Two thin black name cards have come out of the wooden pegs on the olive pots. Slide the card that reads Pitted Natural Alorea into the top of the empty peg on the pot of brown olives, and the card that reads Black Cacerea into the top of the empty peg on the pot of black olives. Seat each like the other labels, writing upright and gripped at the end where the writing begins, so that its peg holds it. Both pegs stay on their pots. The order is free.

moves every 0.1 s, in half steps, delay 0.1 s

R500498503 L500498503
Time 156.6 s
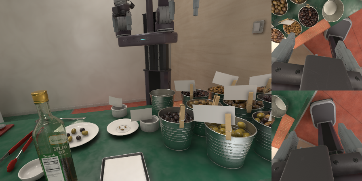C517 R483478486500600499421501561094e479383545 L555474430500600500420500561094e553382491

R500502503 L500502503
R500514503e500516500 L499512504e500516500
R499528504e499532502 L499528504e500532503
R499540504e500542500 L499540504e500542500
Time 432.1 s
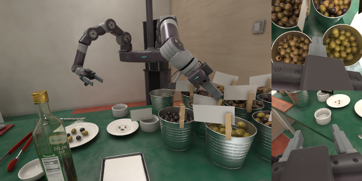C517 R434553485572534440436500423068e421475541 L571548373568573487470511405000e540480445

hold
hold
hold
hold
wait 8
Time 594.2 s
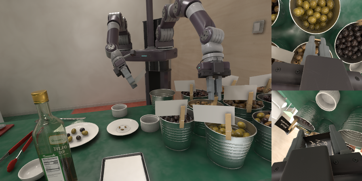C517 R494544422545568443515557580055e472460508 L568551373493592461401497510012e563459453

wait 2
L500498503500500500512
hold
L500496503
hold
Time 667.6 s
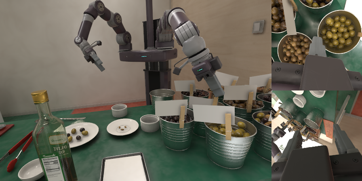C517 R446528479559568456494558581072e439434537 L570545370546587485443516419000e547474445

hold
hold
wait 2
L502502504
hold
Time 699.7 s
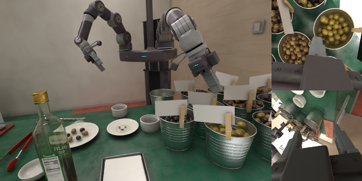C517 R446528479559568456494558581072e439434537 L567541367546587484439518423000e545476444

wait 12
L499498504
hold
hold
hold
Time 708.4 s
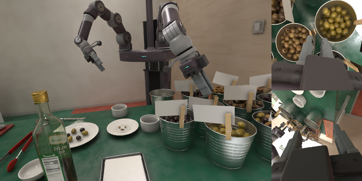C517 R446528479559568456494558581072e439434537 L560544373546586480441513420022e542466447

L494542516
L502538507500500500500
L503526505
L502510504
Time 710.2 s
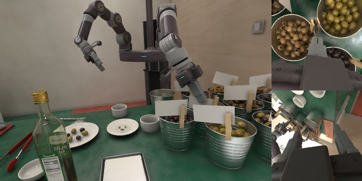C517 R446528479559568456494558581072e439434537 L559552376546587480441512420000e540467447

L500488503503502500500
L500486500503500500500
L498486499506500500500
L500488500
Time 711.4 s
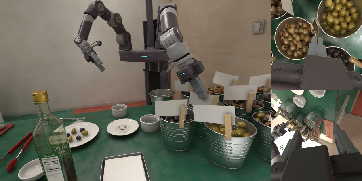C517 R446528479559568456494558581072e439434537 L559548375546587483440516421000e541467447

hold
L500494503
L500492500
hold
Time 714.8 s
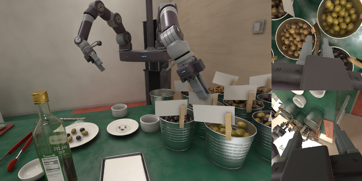C517 R446528479559568456494558581072e439434537 L559547375546587483440516421022e541466447

hold
hold
hold
hold
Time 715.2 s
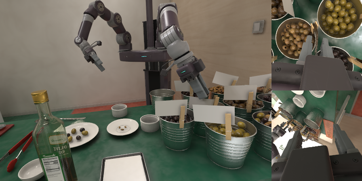C517 R446528479559568456494558581072e439434537 L559547375546587483440516421022e541466447

hold
hold
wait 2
L500482500500500500478
L503468497
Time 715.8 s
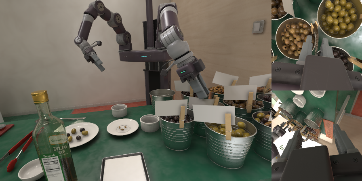C517 R446528479559568456494558581072e439434537 L559547375546587483440516421022e541466447

L512468492
L523476489
L533490487
L537498485
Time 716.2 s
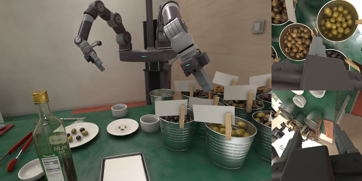C517 R446528479559568456494558581072e439434537 L563541373546587483440516421000e542465447

L535502488
L529504491
L515506498
L506510502
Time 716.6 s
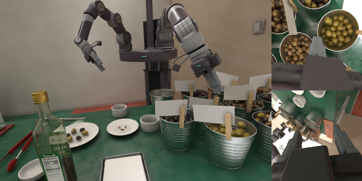C517 R446528479559568456494558581072e439434537 L570542370546587483440516421000e546470445

hold
hold
hold
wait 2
L499500504
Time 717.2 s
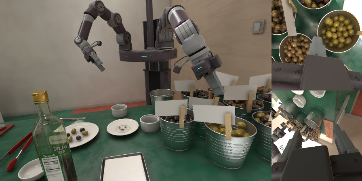C517 R446528479559568456494558581072e439434537 L570544370546587483440516421000e547471445

L499502504
hold
hold
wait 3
L499500504
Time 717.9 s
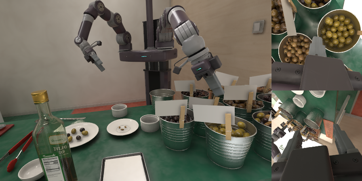C517 R446528479559568456494558581072e439434537 L570544370546587483440516421000e547471445

hold
hold
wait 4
L500498506
hold
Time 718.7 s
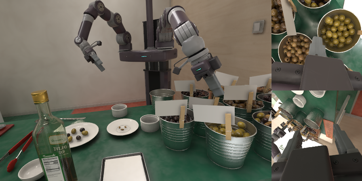C517 R446528479559568456494558581072e439434537 L570545370546587483440516421000e547471445

L500498503
hold
hold
hold
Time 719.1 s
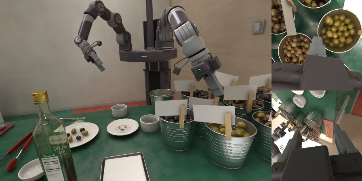C517 R446528479559568456494558581072e439434537 L570545370546587483440516421000e547471445

hold
hold
L499500504
hold
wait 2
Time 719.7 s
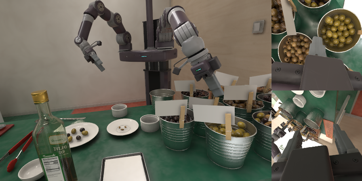C517 R446528479559568456494558581072e439434537 L570545370546587483440516421000e547471445

hold
hold
L502500504
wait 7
L500502503
hold
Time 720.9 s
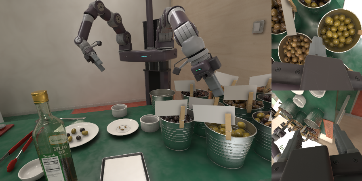C517 R446528479559568456494558581072e439434537 L570545370546587483440516421000e547471445

L500502506
hold
hold
hold
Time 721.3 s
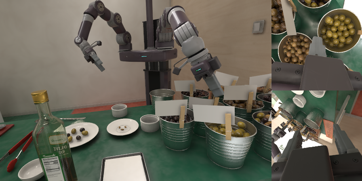C517 R446528479559568456494558581072e439434537 L570545370546587483440516421000e547471445

hold
hold
L502504504
hold
hold
hold
hold
hold
L500504506
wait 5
L500506506
hold
hold
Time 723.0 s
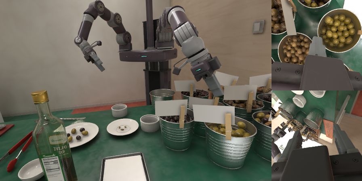C517 R446528479559568456494558581072e439434537 L570545370546587483440516421000e547471445

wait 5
L500502503
hold
hold
hold
L500500503
L502498501
hold
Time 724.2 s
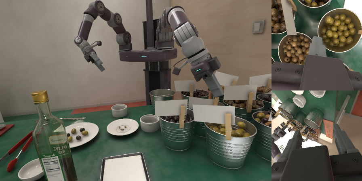C517 R446528479559568456494558581072e439434537 L570545370546587483440516421000e547471445

hold
L500498503
hold
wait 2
L500496503
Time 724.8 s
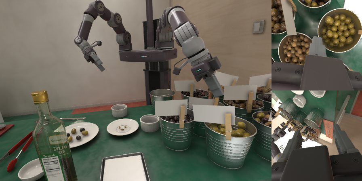C517 R446528479559568456494558581072e439434537 L570545370546587483440516421000e547471445

hold
L500496503
hold
hold
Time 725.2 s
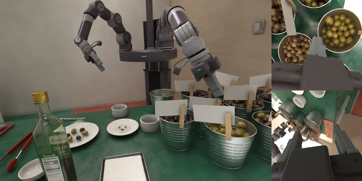C517 R446528479559568456494558581072e439434537 L570545370546587483440516421000e547471445

hold
hold
hold
hold
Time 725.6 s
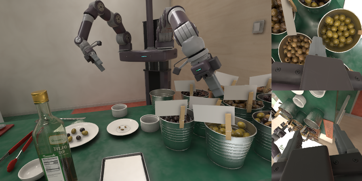C517 R446528479559568456494558581072e439434537 L570545370546587483440516421000e547471445

hold
hold
hold
hold
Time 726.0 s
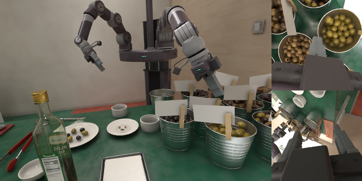C517 R446528479559568456494558581072e439434537 L570545370546587483440516421000e547471445

L495482506497500500522
L484470510493498502500
L466476523485492502500
L453494536479490503500
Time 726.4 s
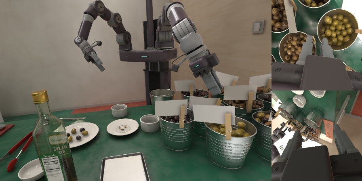C517 R446528479559568456493558581072e439434537 L568542371545587480441512420022e546467446

L458512532485492502500
L473524522490494502500
L491534511
L498538506499500502500
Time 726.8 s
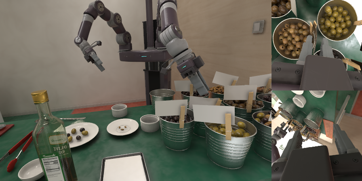C517 R446528479559568456494558581072e439434537 L560545376546585474446503416022e541459450

L500534503
L499524504
L499510504
hold
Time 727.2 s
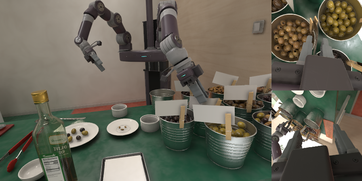C517 R446528479559568456494558581072e439434537 L560552377545585474446503416022e541463449

hold
hold
hold
hold
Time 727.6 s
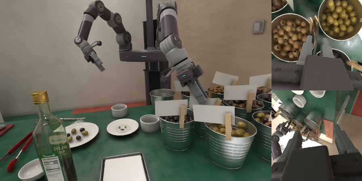C517 R446528479559568456494558581072e439434537 L560552377545585473446503416022e541464449

hold
hold
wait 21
L500498503500500500478
hold
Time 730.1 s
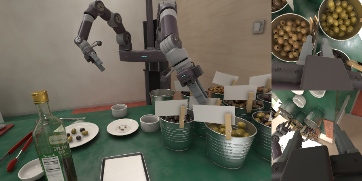C517 R446528479559568456494558581072e439434537 L560552377545585473446503416022e541464449

hold
hold
hold
hold
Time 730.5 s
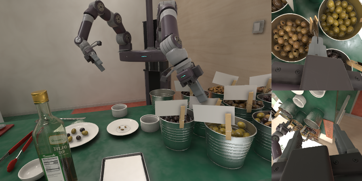C517 R446528479559568456494558581072e439434537 L560552377545585474446503416000e541464449

L500496503
L500494503
L500494503
L500494503
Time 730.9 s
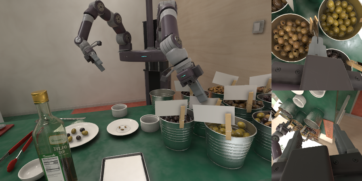C517 R446528479559568456494558581072e439434537 L560552377545585474446503416000e541464449

L500494503
hold
hold
hold
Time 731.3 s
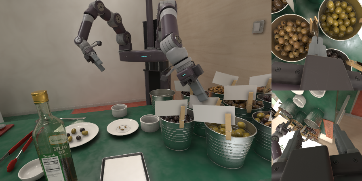C517 R446528479559568456494558581072e439434537 L560552377545585474446503416000e541463449

hold
hold
hold
hold
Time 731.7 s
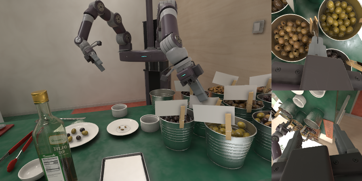C517 R446528479559568456494558581072e439434537 L560552377545585474446503416000e541463449

hold
hold
hold
hold
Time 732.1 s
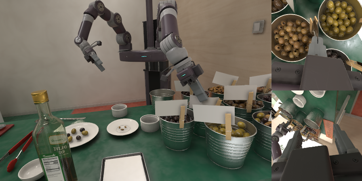C517 R446528479559568456494558581072e439434537 L560552377545585474446503416000e541463449

hold
hold
hold
hold
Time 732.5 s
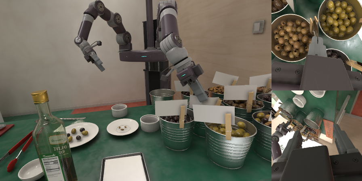C517 R446528479559568456494558581072e439434537 L560552377545585474446503416000e541463449

hold
hold
hold
hold
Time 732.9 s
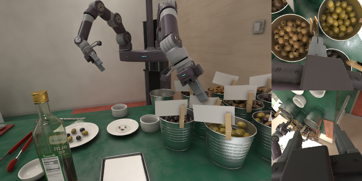C517 R446528479559568456494558581072e439434537 L560552377545585474446503416000e541463449

hold
hold
hold
hold
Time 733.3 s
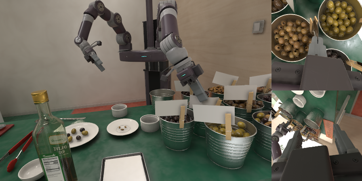C517 R446528479559568456494558581072e439434537 L560552377545585474446503416000e541463449

hold
hold
hold
hold
